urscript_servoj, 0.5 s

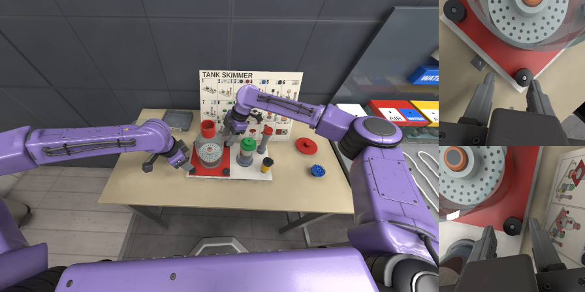R joints 90 30 82 81 -48 -86 -33, 549 -62 851, -9 30 -95, 96 28 0, 45. L joints 110 50 62 124 -71 -66 28, 437 108 856, 14 -25 -96, -88 -48 -1, 44. Torso joints 679. Base. Head -3 54. Camera 123 -4 1386, 59 -3 -81, -5 -100 0
servoj([1.5741, 0.5163, 1.4370, 1.4132, -0.8408, -1.5066, -0.5828]) # right
rq_move(134) # right
servoj([1.9143, 0.8711, 1.0890, 2.1558, -1.2460, -1.1544, 0.4915]) # left
rq_move(136) # left
set_torso([0.679])
set_base([0.000, 0.000, 0.0000])
set_head([-0.0514, 0.9427])

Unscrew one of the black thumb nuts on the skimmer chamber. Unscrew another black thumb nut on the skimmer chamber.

servoj([1.5735, 0.5160, 1.4369, 1.4130, -0.8418, -1.5056, -0.5832]) # right
servoj([1.8940, 0.8538, 1.0958, 2.1879, -1.2885, -1.1230, 0.5119]) # left
set_base([0.000, 0.000, 0.0002])
set_head([-0.0504, 0.9426])
